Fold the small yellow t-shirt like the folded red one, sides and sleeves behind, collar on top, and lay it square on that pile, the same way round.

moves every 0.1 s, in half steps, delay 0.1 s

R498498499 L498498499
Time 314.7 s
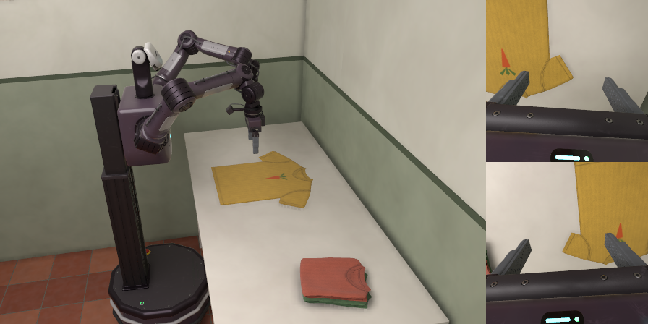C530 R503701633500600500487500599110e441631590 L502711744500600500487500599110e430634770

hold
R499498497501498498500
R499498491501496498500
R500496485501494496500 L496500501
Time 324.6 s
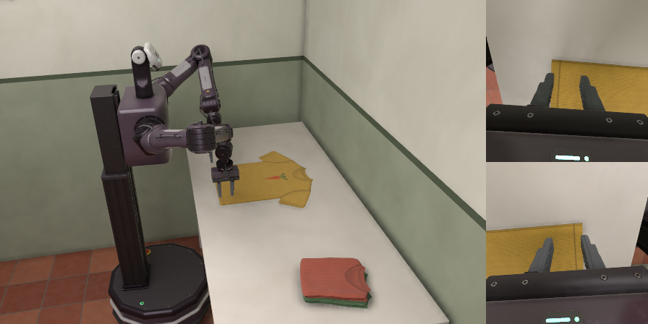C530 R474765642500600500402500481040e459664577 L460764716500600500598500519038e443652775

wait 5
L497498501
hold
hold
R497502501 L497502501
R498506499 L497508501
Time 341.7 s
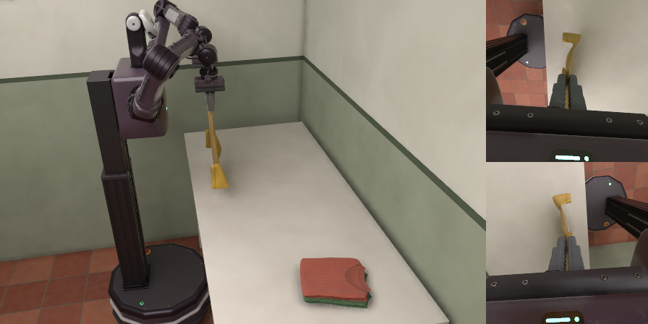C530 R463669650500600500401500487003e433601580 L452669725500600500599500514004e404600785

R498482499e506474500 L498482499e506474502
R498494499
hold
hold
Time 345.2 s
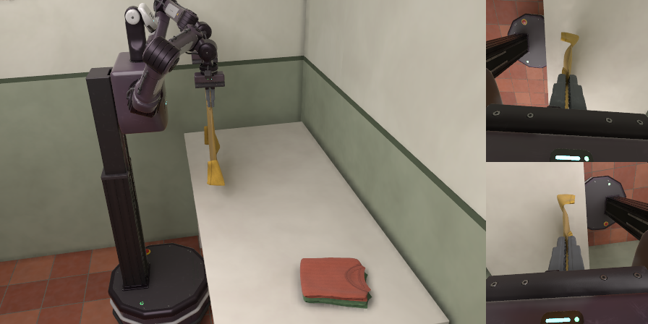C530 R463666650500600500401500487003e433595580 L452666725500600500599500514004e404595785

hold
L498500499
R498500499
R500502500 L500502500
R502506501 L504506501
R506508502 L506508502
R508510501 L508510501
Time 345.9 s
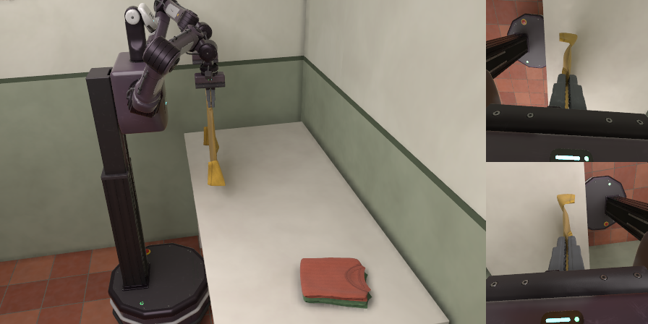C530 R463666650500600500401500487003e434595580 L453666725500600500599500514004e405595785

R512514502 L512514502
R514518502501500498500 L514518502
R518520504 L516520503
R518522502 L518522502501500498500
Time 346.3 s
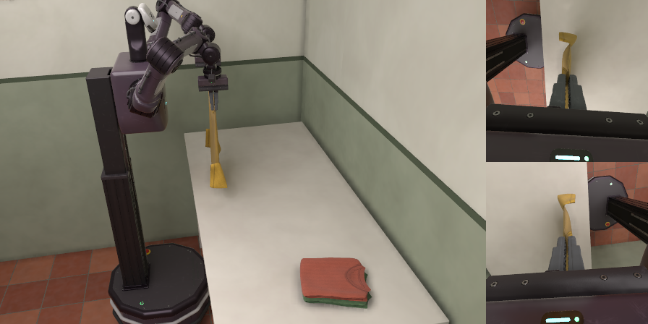C530 R466670651500600500401500487003e436596581 L456670726499600500599501514004e408596785

R520522502 L522524503
R524524503 L524524503
R526526504 L524526503
R529528503 L526528504
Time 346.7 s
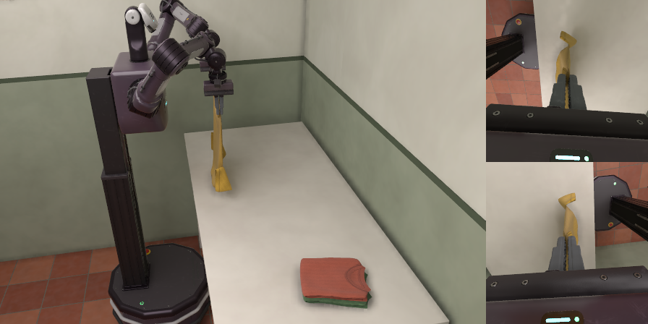C530 R471675652500600500401500487003e440597583 L461675726500600500599500514004e412597784

R529530503 L530528503
R530532503e522502517 L530530503e527502488
R532532504 L532532504
R532532504 L534534505
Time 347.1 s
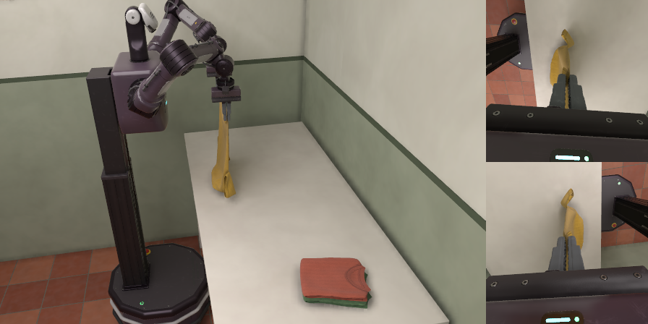C530 R479682653500600500401500487003e445599586 L468682727500600500599500514004e418598783

R536534505 L536536505
R538536506 L536536505
R541538504 L538538506
R541540504 L541538504
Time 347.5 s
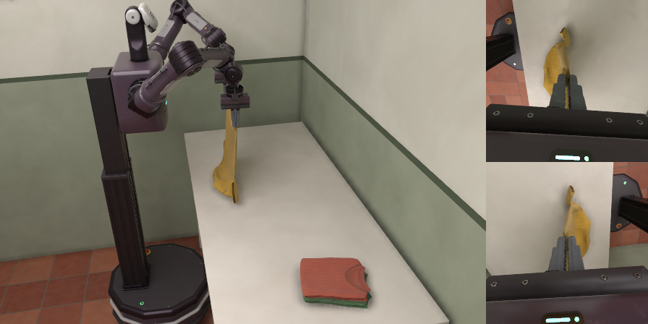C530 R487690654500600500401500487003e451601590 L476690729500600500599500514004e425600780

R542540507 L542540505
R542542505 L544540506e543530489
R546542506e538530525 L546542506e546534487
R546544506e538536525 L546544506e543532482
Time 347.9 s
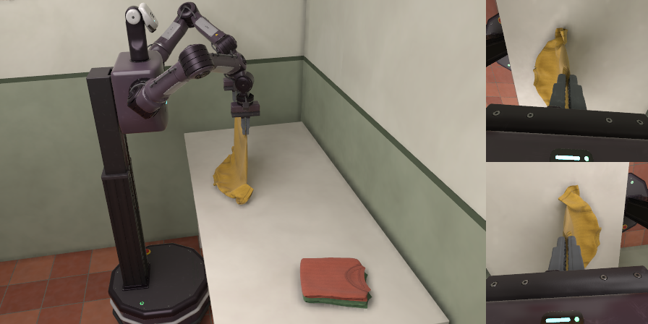C530 R497699655500600500401500487003e458605595 L487699730500600500599500514004e433605778

R549546505e537534530 L548546507e545540485
R549546505e537540529 L550546507e545544485
R551546506e538548527 L550546507
R549546505 L549544505e541542475
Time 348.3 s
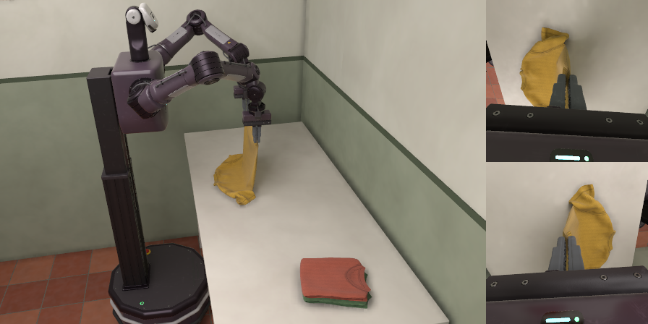C530 R508710657500600500401500487003e466613600 L498710732500600500599500514004e442613775

R544540506 L545540504e538546480
R538534506e524536531 L538536506e532538479
R530528505e522540522 L530528505
R522522503e517532520 L522520503
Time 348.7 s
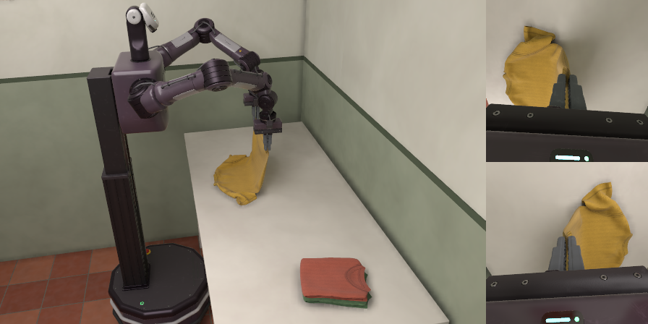C530 R519719658500600500401500487003e472621606 L509719733500600500599500514004e449621771

R515512500e511518518 L515512500
R506508500 L506508500
R502502501 L502502501
hold
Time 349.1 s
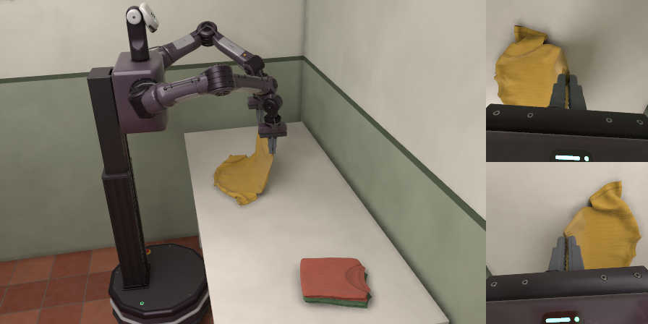C530 R523723659500600500401500487003e474625608 L513723733500600500599500514004e452624768

hold
hold
hold
hold
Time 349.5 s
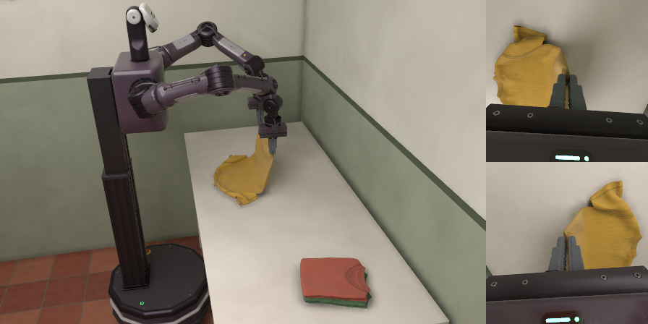C530 R523723659500600500401500487003e474625609 L513723733500600500599500514004e452624768

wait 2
R496498499 L496498501
R492498499 L492500499 B502500500
R488498498 L488500498 B504500500
R486498498 L488498498 B506500500
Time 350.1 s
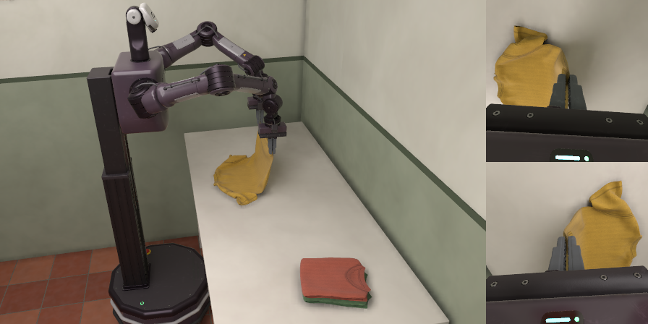C530 R523723659500600500401500487003e474625608 L512723733500600500599500514004e452624769

R484500497 L485498500 B508500500
R482498496 L480498498 B509500500
R478498497 L478500497 B510500500
R473498498 L474498496 B511500500
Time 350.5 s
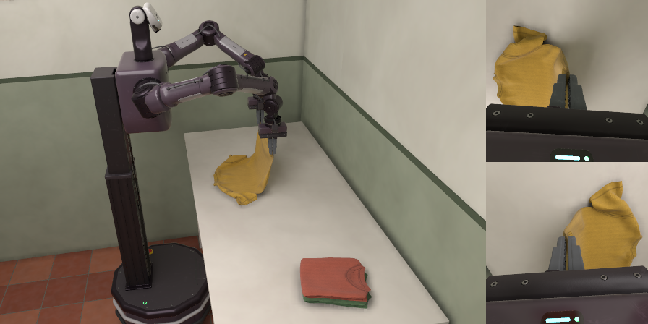C530 R523723659500600500401500487003e477625606 L513723733500600500599500514004e454623771

R471498497 L471498497 B513500500
R470498495 L470498497 B514500500
R470500495 L470500497 B514500500
R468500496 L468500496 B515500500
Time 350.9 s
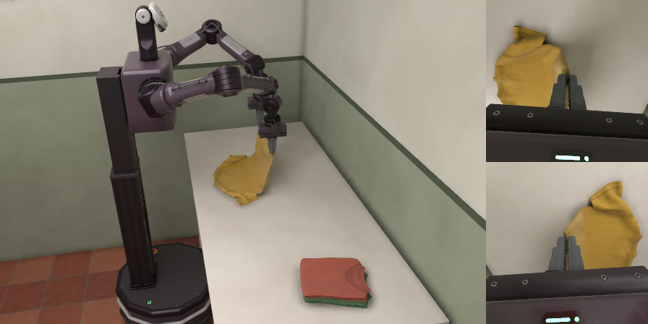C530 R523723659500600500401500487003e481624603 L513723734500600500599500514004e457623775

R466498495 L466498495 B516500500
R466498495 L468498496 B516500500
R466498495 L466498495 B516500500
R466498495 L466498495 B516500500
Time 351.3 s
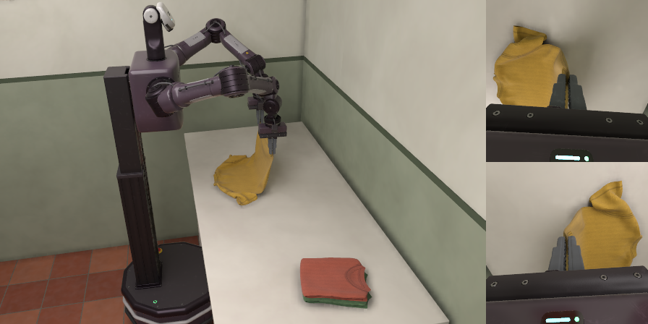C530 R523723659500600500401500487003e486624600 L513723734500600500599500514004e461623779

R466498495e495494494 L466500495 B516500500
R468500496 L468500496 B515500501
R470500497 L470498497 B515500501
R470498497 L470498497 B514500500
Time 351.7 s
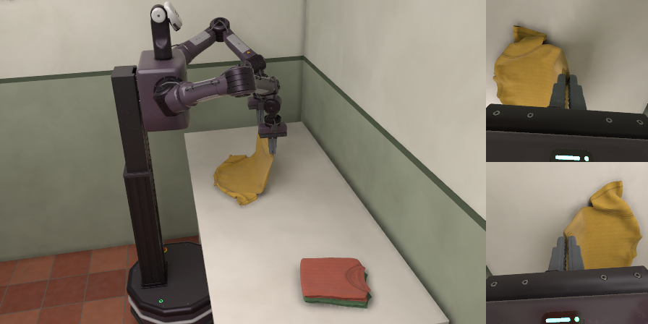C530 R523723659500600500401500487003e491623598 L513723734500600500599500514004e466623783

R472498495 L472498495e495496503 B513500500
R474498496 L474498496e496494501 B512500500
R478498497 L476498497 B511500500
R482498498 L480500498 B509500500
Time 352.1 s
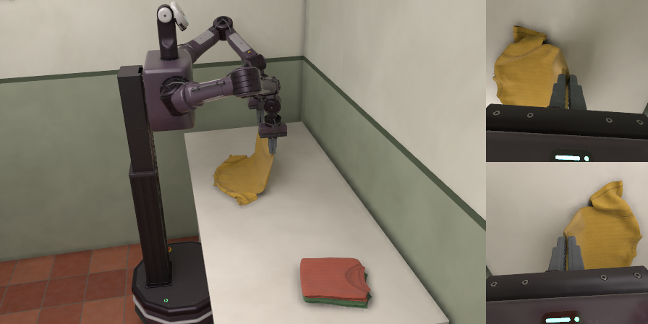C530 R523723659500600500401500487003e496623596 L513723734500600500599500514004e470622786

R484500499 L484500499 B507500500
R486498498 L485498500 B506500500
R488498498 L488498498 B504500500
R492498499 B503500500
